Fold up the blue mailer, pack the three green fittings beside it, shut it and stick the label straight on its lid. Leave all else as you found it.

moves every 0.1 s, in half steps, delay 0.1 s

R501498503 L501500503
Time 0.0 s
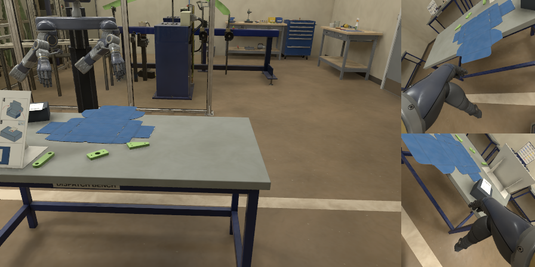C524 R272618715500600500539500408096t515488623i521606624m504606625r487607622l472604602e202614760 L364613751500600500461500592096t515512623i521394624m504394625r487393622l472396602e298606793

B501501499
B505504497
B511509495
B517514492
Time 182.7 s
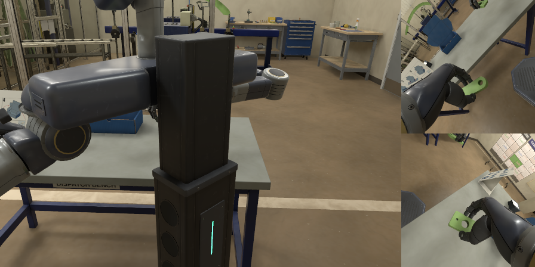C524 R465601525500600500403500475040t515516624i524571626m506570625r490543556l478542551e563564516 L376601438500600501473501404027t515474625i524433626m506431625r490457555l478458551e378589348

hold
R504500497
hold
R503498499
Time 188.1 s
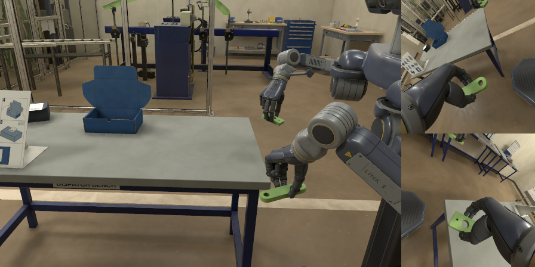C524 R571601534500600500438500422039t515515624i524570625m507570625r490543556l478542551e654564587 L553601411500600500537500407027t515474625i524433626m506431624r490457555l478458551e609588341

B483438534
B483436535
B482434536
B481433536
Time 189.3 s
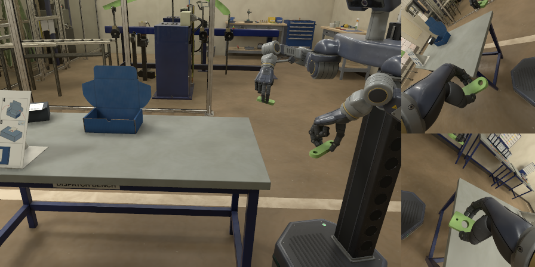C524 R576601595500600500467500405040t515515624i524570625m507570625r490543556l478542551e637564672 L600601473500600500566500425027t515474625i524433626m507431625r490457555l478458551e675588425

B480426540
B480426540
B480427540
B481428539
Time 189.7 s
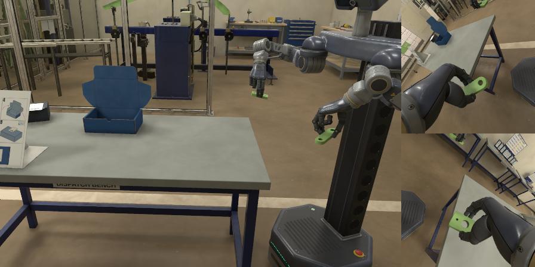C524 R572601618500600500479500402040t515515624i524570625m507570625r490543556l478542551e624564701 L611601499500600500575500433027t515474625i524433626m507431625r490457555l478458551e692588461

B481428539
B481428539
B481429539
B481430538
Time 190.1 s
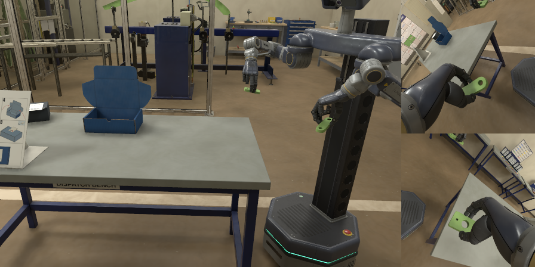C524 R566601638500600500491500400040t515515624i524570625m507570625r490543556l478542551e607564728 L619601525500600500582500443027t515474625i524433626m507431625r490457555l478458551e704588498

B481432537
B481433536
B482435535
B483436535
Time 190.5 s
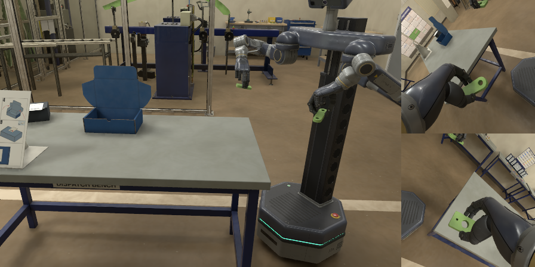C524 R558601658500600500503500400040t515515624i524570625m507570625r490543556l478542551e589564751 L624601551500600500588500452027t515474625i524433626m507431625r490457555l478458551e711588533

B483438534
B483440533
B484442531
B485444530
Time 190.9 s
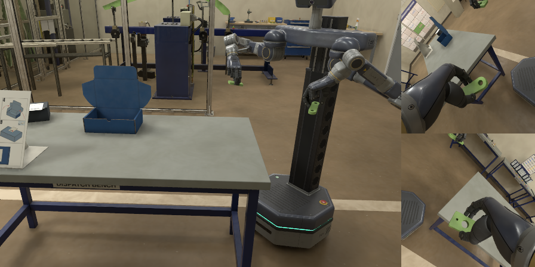C524 R549601674500600500513500401040t515515624i524570625m507570625r490543556l478542551e570564770 L625601575500600500592500462027t515474625i524433626m507431625r490457555l478458551e714588566

B485446529
B485449528
B486451527
B487454525
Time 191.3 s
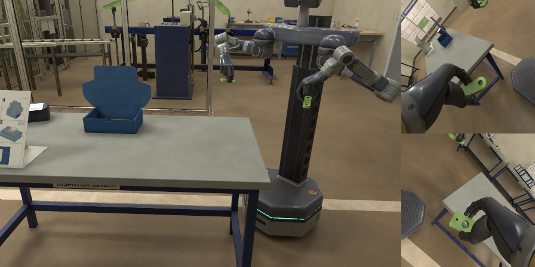C524 R540601688500600500522500402040t515515624i524570625m507570625r490543556l478542551e552564785 L624601596500600500595500470027t515474625i524433626m507431625r490457555l478458551e714588595

B488457524
B489460522
B489462520
Rt503522496m499489496 B490465518
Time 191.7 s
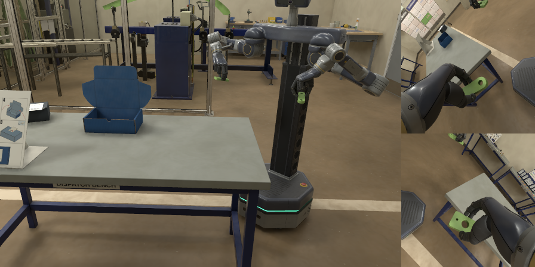C524 R531601698500600500529500404040t515515624i524570625m507570625r490543556l478542551e537564796 L622601613500600500597500477027t515474625i524433626m507431625r490457555l478458551e712588618

B491469517
B492472516
B493475514
B494478512
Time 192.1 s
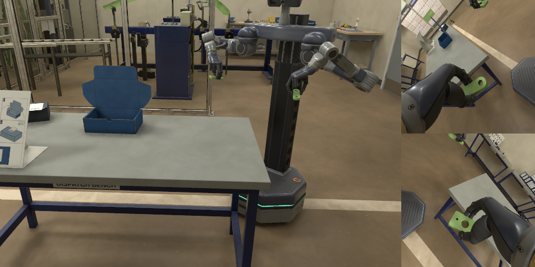C524 R525601705500600500534500406040t516515625i524570625m506570625r490543556l478542551e525564803 L620600625500600500598500483027t515474625i524433626m507431625r490457555l478458551e709588635

B494482510
B495485508
Rt500522496 B496489506
B498492505
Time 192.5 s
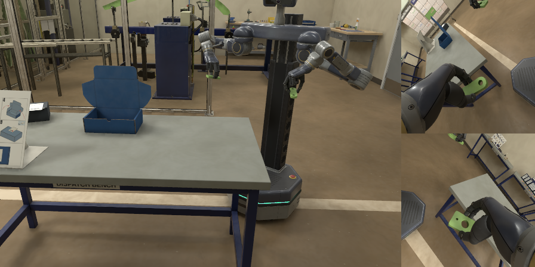C524 R520601710500600500537500407040t516515625i524570626m506569625r490543556l478542551e518564808 L619601632500600500599500486027t515474625i524433626m507431625r490457555l478458551e707588645

B499495503
hold
hold
hold
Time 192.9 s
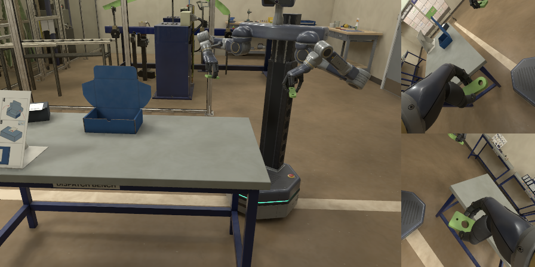C524 R519601710500600500538500407040t516515624i524570625m506570625r490543556l478542551e515564809 L618601634500600500599500487027t515474625i524433626m507431625r490457555l478458551e706588648

hold
B501497502
B503492504
B505486506
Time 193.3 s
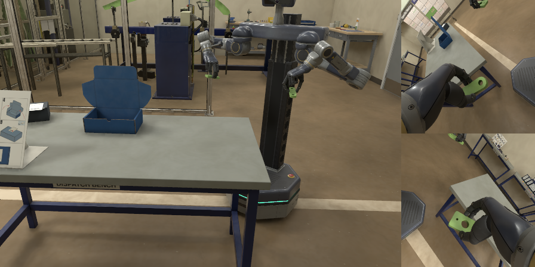C524 R519600710500600500538500407040t516515624i524570625m506570625r490543556l478542551e515564809 L618601634500600500599500487027t515474625i524433626m507431625r490457555l478458551e706588648

B506481507
B508477510
B510473512
B512468515
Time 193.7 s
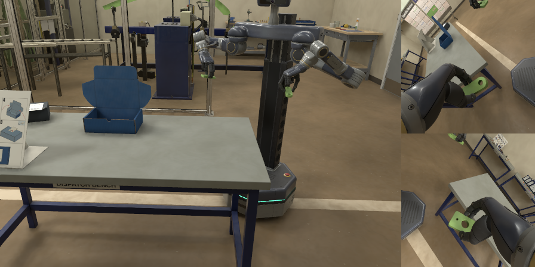C524 R512601711500600500540500408040t516515624i524570625m506570625r490543556l478542551e506564809 L613601637500600500599500489027t515474625i524433626m507431625r490457555l478458551e700588653

B513463516
B515459518
B516455520
B518452522
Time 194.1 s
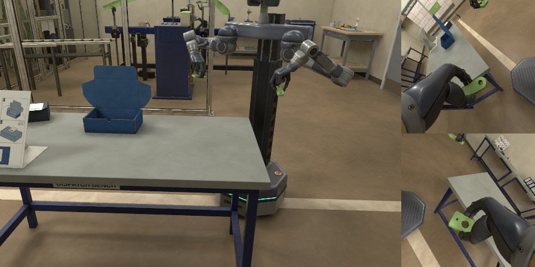C524 R498600710500600500544500410040t516515624i524570625m506570625r490543556l478542551e486564808 L602601641500600500600500494027t515474625i524433626m507431625r490457555l478458551e688588662

B519448523
B521445525
Rt499522496 B522442526
B523439527
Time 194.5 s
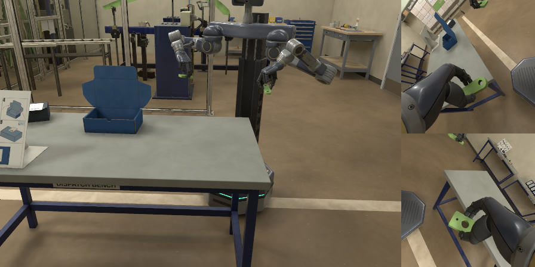C524 R477600709500600500551500414040t516515624i524570625m506570625r490543556l478542551e458564806 L586601647500600500600500501027t515474625i524433626m507431625r490457555l478458551e671588674

Lt504480494m499505498 B523437528
B524435529
B525434530
B526432530
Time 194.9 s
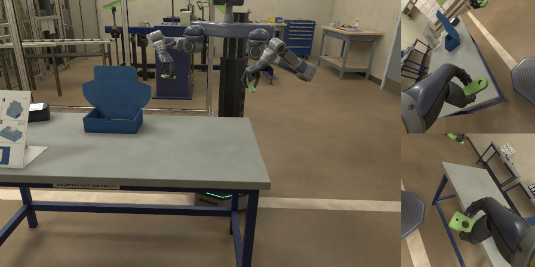C524 R451601705500600500558500418039t514515624i524570625m506570625r490543556l478542551e425564800 L565601653500600500600500509027t516474625i523433626m506431624r490457555l478458551e647588687

Rt502522496i499491498 B526431531
B526431531
B526431531
B526431531
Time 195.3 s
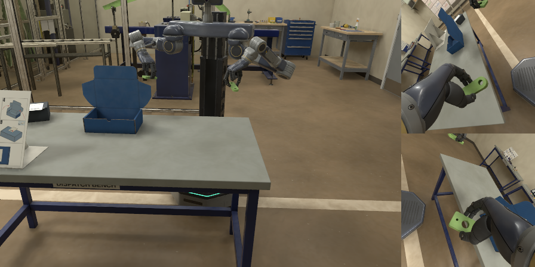C524 R424601699500600500565500424040t514515624i524570625m506570625r490543556l478542551e389564790 L542601658500600500598500519027t516474625i523433626m506431624r490457555l478458551e621588699

B526431531
B526432531
B526433530
B525435529
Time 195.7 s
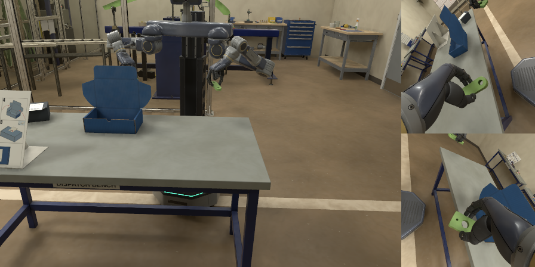C524 R397601690500600500572500431040t514515624i524570625m506570625r490543556l478542551e354564778 L519601660500600500596500528027t516474625i523433626m506431624r490457555l478458551e594588708

B523437528
B522439527
B522441526
B521444525
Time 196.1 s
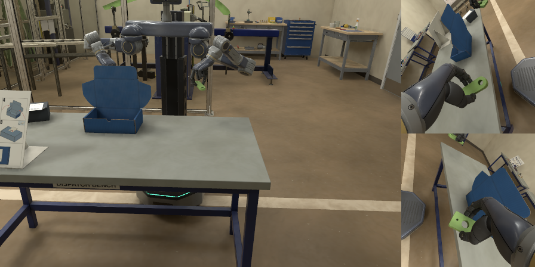C524 R373601679500600500578500437040t514515624i524570625m506570625r490543556l478542551e323564763 L497601660500600500593500536027t516474625i523433626m506431624r490457555l478458551e567588715

B520448524
B518451522
Lt502480494m500504499 B517454520
B515458519
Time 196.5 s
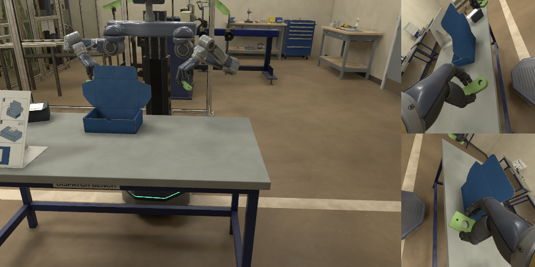C524 R354601668500600500582500443040t514515624i524570625m506570625r490543556l478542551e298564748 L479601658500600500590500543027t516474625i523433626m506431624r490457555l478458551e545588718

B513463517
B512467515
Rt503522496 B511472512
B509476510
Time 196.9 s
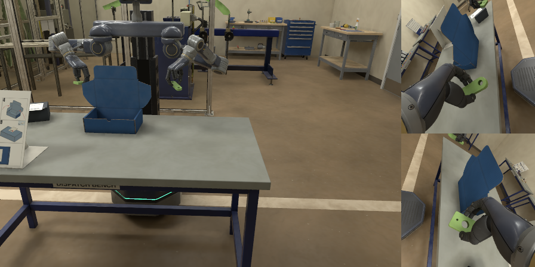C524 R341601660500600500585500447040t514515624i524570625m506570625r490543556l478542551e280564737 L466600656500600500588500547027t515474625i523433626m506431625r490457555l478458551e529588720

B506481508
B504486507
B503491504
hold
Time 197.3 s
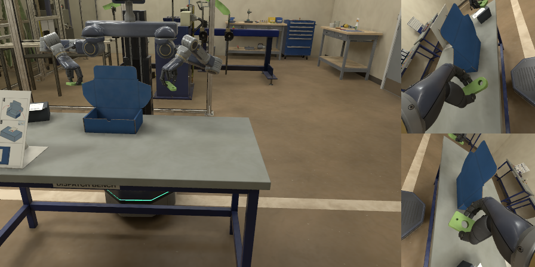C524 R334601655500600500586500450040t516515625i524570626m506570625r490543556l478542551e272564731 L459601655500600500587500550027t515474625i523433626m506431625r490457555l478458551e521588720

hold
hold
hold
hold
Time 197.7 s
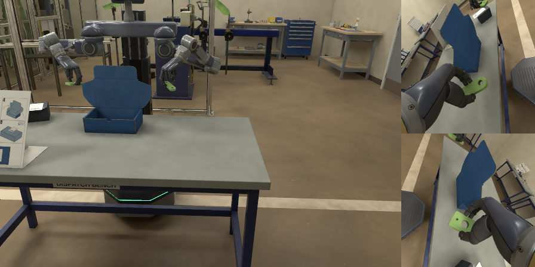C524 R334601655500600500586500450040t516515625i524570626m506570625r490543556l478542551e271564730 L459601655500600500587500550027t515474625i523433626m506431625r490457555l478458551e520588720

hold
R482516452500490500500 L507514449500512500500
R467532403500478500500e487516400 L513528398500524500500
R463540378500474500500t500522496e494522384 L513536373500530500500
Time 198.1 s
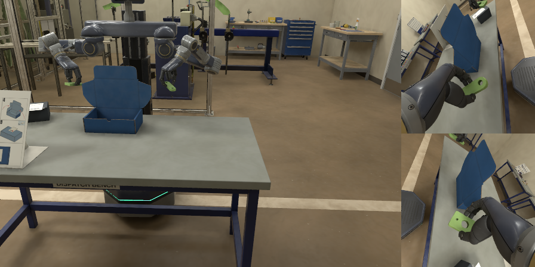C524 R332602652500600499588500452040t516515625i524570626m506570625r490543556l478542551e270565726 L460602651500600499588500547027t515474625i523433626m506431625r490457555l478458551e520588716

R464540379500474500500e505518380 L511536372500530500500
R480536392503472499500e515518379 L505534383500530500500e478488389
R500530405503468499500e527512376 L495530393500532500500e468480390
R539528423507462499500e542508370 L467528412504538500500e453478384
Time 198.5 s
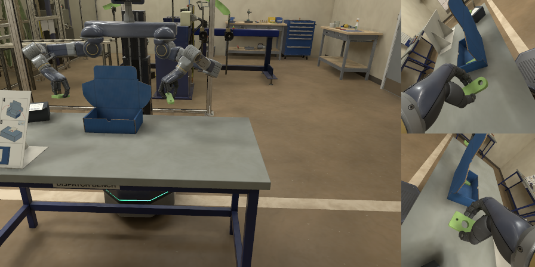C524 R326611625501600502596500471040t515515624i524570626m506570625r490543556l478542551e271570700 L462610624499600502596500526027t515474625i523433626m506431625r490457555l478458551e517587692

R576524438512458499500e558504365 L435526430509542500500e437480380
R606520459512462502500e567498377 L405520445512546502500e419480380
R620516478511470508500e571494395 L394518462515546501500e405482389
R626512501505482516500e566486417 L427508484511530501500e433486430
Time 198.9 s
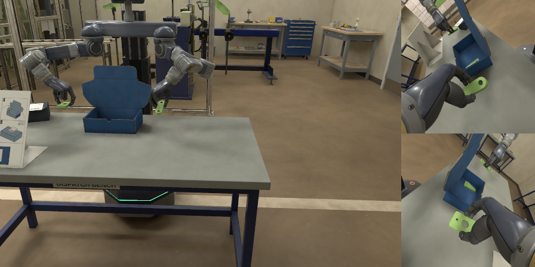C524 R340617611500599510600500500040t515515624i524570626m506570625r490543556l478542551e282571673 L449616607500600509600501495027t515474625i523433626m506431625r490457555l478458551e504582667

R630510519499492522500e560474434
R634508528496498525500e569468435 L502496505
R625508528496502525500e573470439
R577504518496502516500
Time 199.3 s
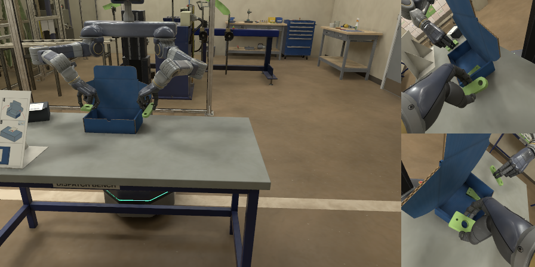C524 R368620614483598512598516509040t515515624i524570626m506570625r490543556l478542551e297566656 L440617605501599514598502482027t515474625i523433626m506431625r490457555l478458551e496581658

hold
hold
R495498502
hold
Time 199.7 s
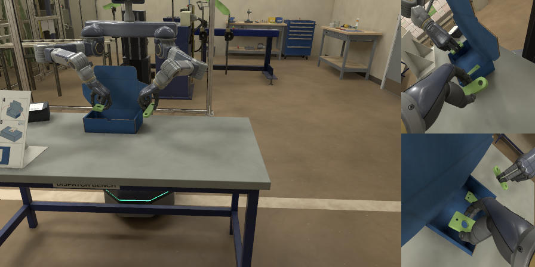C524 R377620615476597511597523508040t515515624i524570626m506570625r490543556l478542551e303563652 L440617605501599514598502482027t515474625i523433626m506431625r490457555l478458551e496581658

hold
hold
L501498503
hold
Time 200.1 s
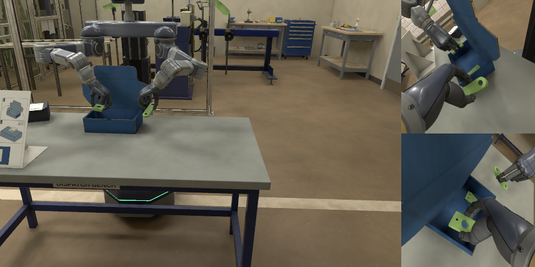C524 R377620615476597510597523508040t515515624i524570626m506570625r490543556l478542551e303563652 L440617605501599514598502483027t515474625i523433626m506431625r490457555l478458551e496581658

hold
hold
R498538504
R498578504e506540497
R498590504e504544500
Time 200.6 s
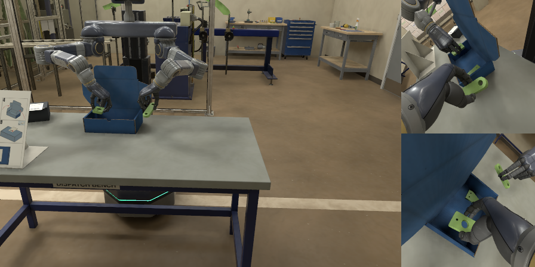C524 R377626616476597511597523508040t515515624i524570626m506570625r490543556l478542551e303565652 L440617605501599514598502483027t515474625i523433626m506431625r490457555l478458551e496581658

R498578504e507540499
R500556504
R500534504
R499516502
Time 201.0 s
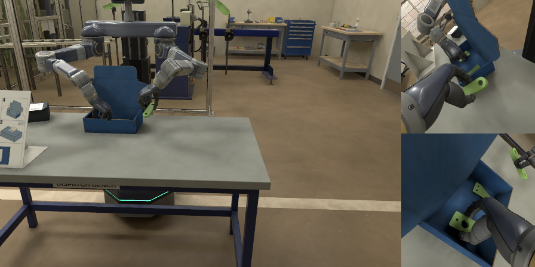C524 R377642616476597511597523508040t515515624i524570626m506570625r490543556l478542551e304573652 L440617605501599514598502483027t515474625i523433626m506431625r490457555l478458551e496581658

hold
hold
hold
Rt501511499i500495499m500494498
Rt499500500i500499500m500499500
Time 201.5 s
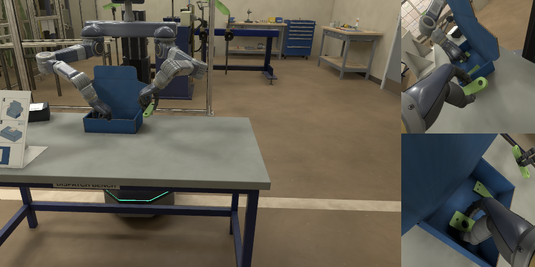C524 R377643616477597511597523508040t515515624i524570625m506570625r490543556l478542551e304575652 L440617605501599514598502483027t515474625i523433626m506431625r490457555l478458551e496581658

Rt500499500i500502500m500502500
Rt500498500i500503500m500503500
Rt500497500i500504500m500504500
Ri500508500m500507500r500499502l500499501
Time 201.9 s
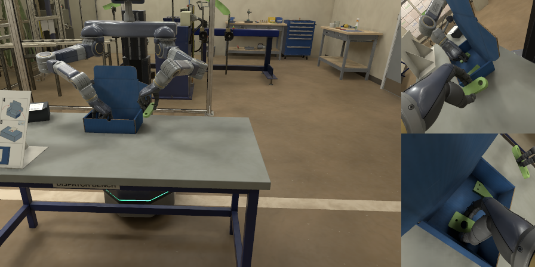C524 R377643616477597510597523508045t515513625i524573626m506572625r490543556l478542551e304575652 L440617605501599514598502483027t515474625i523433626m506431625r490457555l478458551e496581658

Rt500501500m500506500r500496504l500500503 Lt504481494
Rr500499505l500499504
Rm500503501r500499503
Rm500503501r500501504l501498505
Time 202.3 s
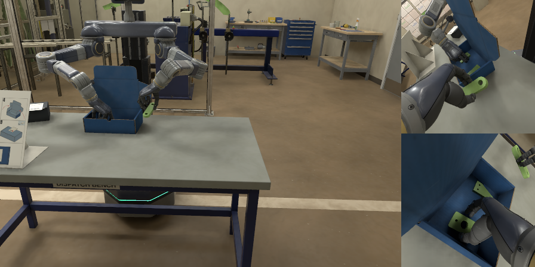C524 R377643616477597510597523508051t515513625i524580626m506578625r490541560l478541554e304575652 L440617605501599514598502483027t516474624i523433626m506431625r490457555l478458551e496581658

R501498503t500501500m500504501r500500504l501498503
Rl501499503
Rr500500502
Rl500500501
R499498502m500503500r500499501l500500501
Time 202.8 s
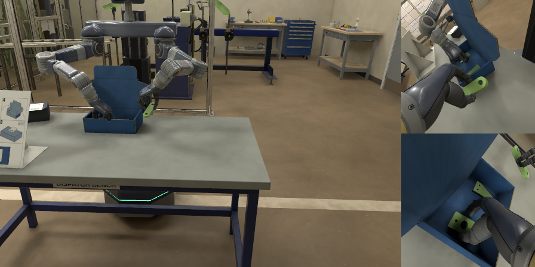C524 R377643616477597510597523508051t515514625i524580626m506579625r490541565l479539559e304575652 L440617605501599514598502483027t516474624i523433626m506431625r490457555l478458551e496581658

R499494502r500499501
R499466502
R499418502m500499500e494458499
R491394500501500498500m500498500e490448502
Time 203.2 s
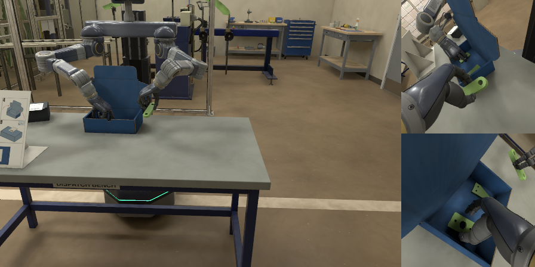C524 R377637616477597510597523508052t515514625i524580626m506582625r490540566l478539560e303573652 L440617605501599514598502483027t516474624i523433626m506431625r490457555l478458551e496581658

R472402497501500494500e481460510
R439430490502500488500e460482529 L475500509500500504500
R401462482504500480500e448514543 L432504518502502510500
R374484476505498473500e446534551 L399504524501502514500
